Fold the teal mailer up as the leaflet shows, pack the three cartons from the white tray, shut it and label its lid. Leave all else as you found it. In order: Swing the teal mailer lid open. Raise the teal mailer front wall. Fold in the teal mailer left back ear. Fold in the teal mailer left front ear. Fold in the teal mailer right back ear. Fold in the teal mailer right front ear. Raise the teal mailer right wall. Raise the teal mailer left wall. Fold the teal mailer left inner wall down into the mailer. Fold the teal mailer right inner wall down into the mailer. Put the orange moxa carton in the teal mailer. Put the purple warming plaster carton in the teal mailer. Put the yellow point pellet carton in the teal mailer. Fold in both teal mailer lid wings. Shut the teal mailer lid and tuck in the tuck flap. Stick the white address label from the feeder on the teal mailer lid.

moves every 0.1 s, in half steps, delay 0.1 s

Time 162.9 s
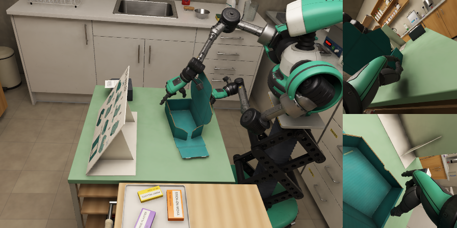C536 R519693546504594534406516469071t509492623i520615620m505540564r491537558l479537555e581610605 L564717568453586482582550528000t533422594i528390621m506460564r490463559l478463554e609685498

hold
hold
hold
R504498505497480497500t505507501i501484505m500497515r500496515l502497512 L518500469500520500500e502522439
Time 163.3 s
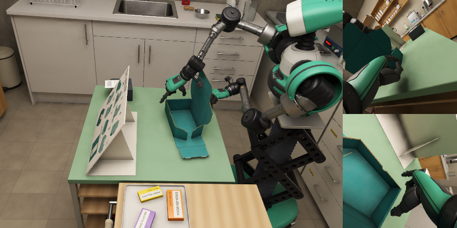C536 R519692545504594534406516469071t509492623i520615620m505540564r491537558l479537555e581610605 L566717568453586481582550528000t533422594i528390621m506460564r490463559l478463554e610685499

R508494510491460495500t506513502i501478505m499514551r498512550l500507540 L534498439502540499500e509540376
R511492511489452494500t504516502i500478504m499532558r497535559l493537552 L542498421503552501500e512536342
R510492509491450493500t502514501i500485501 L537496421503552501500
R511494511491450493500t500511500i500488500 L531496421500552500500
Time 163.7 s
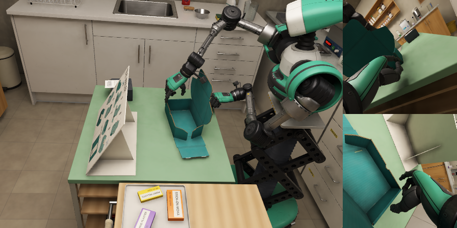C536 R520691547501595531414517452053t514501624i521596625m505542601r490538595l480536584e584610612 L570717561451587491586550514000t533422594i528390621m506460564r490463559l478463554e611690479

R510496513488450492500t500509500i500490500 L523496418500552500500
R510496515488450492500t500510500i500489500r500502501e517518538 L516496416499552498500e485436338
R508494514491450493500i500488500 L510496412499552496500e490414340
R510494513491450493500t500507500i500495500 L504494412498552494500e503394346
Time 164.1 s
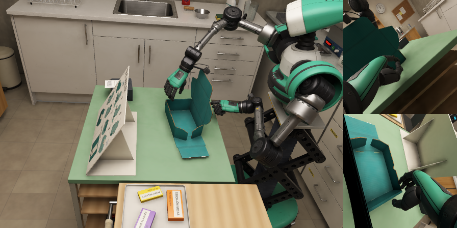C536 R522690549496597524437517424045t515515625i521581626m504570625r488570621l473573609e587613621 L576715545451587510585550482000t533422594i528390621m506460564r490463559l478463554e609684447

R510496513490450491500t500503500 L499494412497552493500e520380356
R508494514490450491500t500507498i500498499m500499499 L496492413496552495500e538372375
R508496514491450493500t500501500i500497500m499500500 L494494414496552495500
R510494513489450494500m500501500 L490494416498552494500
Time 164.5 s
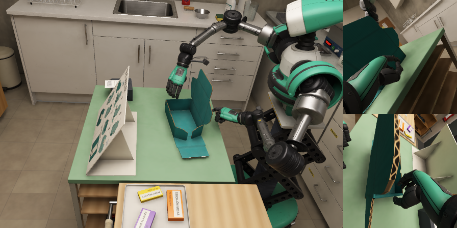C536 R524688551495599516468514406034t515523625i521573626m504570625r488571622l473573609e589620625 L577714528460589524574546451000t533422594i528390621m506460564r490463559l478463554e613661418

R510496513491452493500m500501500 L490494420498548494500
R506498510493462494500t500499500 L490496437500536496500
R502500506496476495500 L492498454504524499500
R501500504497484497500 L494502464504518499500
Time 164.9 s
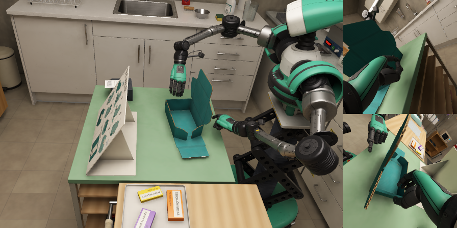C536 R526687553496600507505507400032t515523625i521570626m504571625r488571622l473573609e589625625 L576712511474590535553544427000t533422594i528390621m506460564r490463559l478463554e625641405

R503498503497484497500 L496504469502514499500
R503498503497484499500 L497504477502510499500
R503500503497486499500 L499504486500506500500
R501502504497488499500
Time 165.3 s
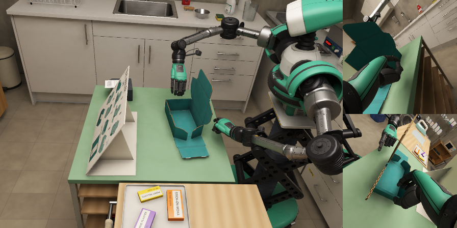C536 R526686554497600504517505402032t515523624i521570626m504571625r488571622l473573609e588627623 L575712505478589539545545423000t533422594i528390621m506460564r490463559l478463554e631639403

R501502502499494498500 L499502498
hold
R500500500
hold
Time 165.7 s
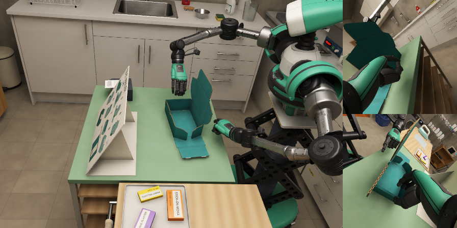C536 R527686554497600503522504403032t515523624i521570626m504571625r488571622l473573609e587628622 L575712504479590539544544422000t533422594i528390621m506460564r490463559l478463554e632639403

hold
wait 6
Le506506500
hold
Le508508499
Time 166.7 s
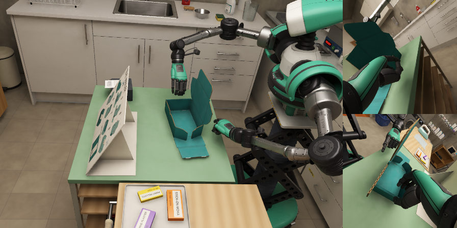C536 R527686554497600503522504402032t515523624i521570626m504571625r488571622l473573609e587628622 L575712504478589539544545422000t533422594i528390621m506460564r490463559l478463554e632639403

R501500502497492499500 L497502477503508501500e529506497
R503498507494474496500e489502483 L489504429507528501500e522474491
R506498509493466494500 L482504380512546504500
R501496504497478497500 L465486353521556509500
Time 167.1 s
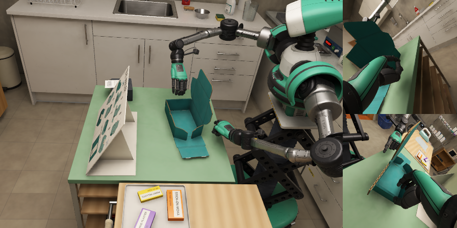C536 R527686555499600502529502404032t515523624i521570626m504571625r488571622l473573609e586629621 L576714501483590539541543419000t533422594i528390621m506460564r490463559l478463554e634640403

R502504499 L459482359516548509500
L459484385498536501500
L441466405481520497500
L419446433463502493500
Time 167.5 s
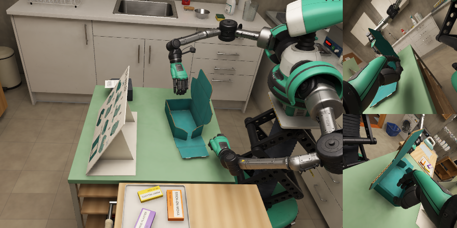C536 R527686555500600500538500408032t515523624i521570626m504571625r488571622l473573609e585629619 L569711474493586551511551415000t533422594i528390622m506460564r490463559l478463554e634635402

L405434473451492491500
L399430523450486492500
L415440545457486495500
L450466531477490501500
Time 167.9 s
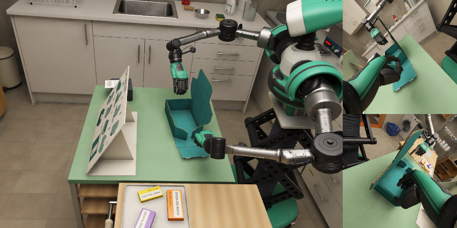C536 R527686555500600500538500408032t515523624i521570626m504571625r488571622l473573609e585629619 L554701465498596529513529405000t533422594i528390622m506460564r490463559l478463554e628638404

L485490510492496501500
hold
hold
hold
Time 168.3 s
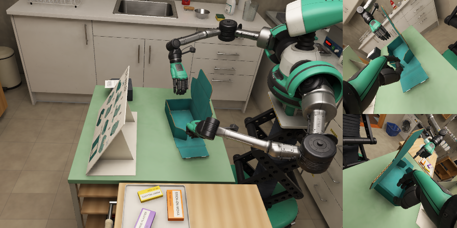C536 R527686555500600500538500408032t515523624i521570626m504571625r488571622l473573609e585629619 L545695470498599514519514403000t533422594i528390622m506460564r490463559l478463554e623641406

hold
R499502503
hold
hold
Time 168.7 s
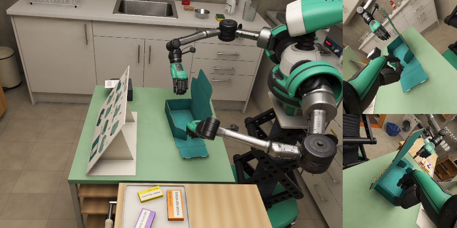C536 R527686555500600500538500408032t515523624i521570626m504571625r488571622l473573609e585629619 L545695470497599514519514403000t533422594i528390622m506460564r490463559l478463554e623641406

hold
Lt500501502m500500501
Lt499514515i498501501m500502510r500501503
Lt495539529i496502502m499492538r500502525l501504512
Lt490565528i494504502m499464555r498479554l500496538
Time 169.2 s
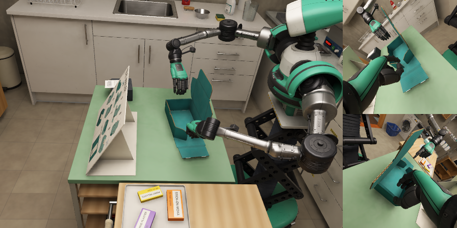C536 R527686555500600500538500408032t515523624i521570626m504571625r488571622l473573609e585629619 L545695470497599514519514403000t533425599i528390622m506461567r490463560l478463554e623641406

Lt486572514i495504502m498441547r497445557l496464552
Lt487551501m499450522r498435534l492432533
Lt492528496m500473504l496445510
Lm500484499r500482499l498471495
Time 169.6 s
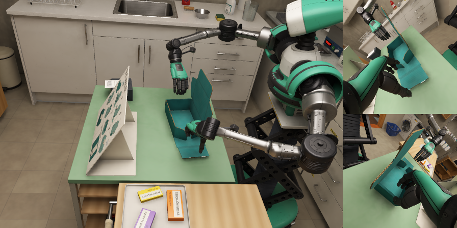C536 R527686555500600500538500408032t515523624i521570626m504571625r488571622l473573609e585629619 L545695470497599514519514403090t517505625i522394624m504406626r488408624l473415609e623641406

Lr500490498l501491496
Ll500495498
R501506502 Lt499495501i500502501m500503500r500500499l500513505
R504532509 L504512509496498500500t500489501i500507501m500510500r500508500l500509504
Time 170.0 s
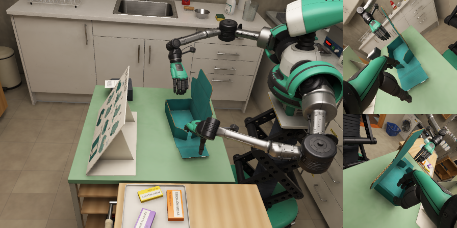C536 R527686555500600500538500408032t515523624i521570626m504571625r488571622l473573609e585629619 L545695470497599514519514403096t515512623i521394624m504394625r488394622l472398604e623641406

R509564518 L508526520493498499500t500486501i500511501m500513500r500512500l500505502
R509574516 L510534530491498499500t500488500i500513500m500513500r500512500l500503501
R503564507 L510536530488498498500t500489500i500511500m500512500r500511500l500510501
R500556500e498518490 L509536527491498499500t500488500i500511500m500512500r500512500l500514501
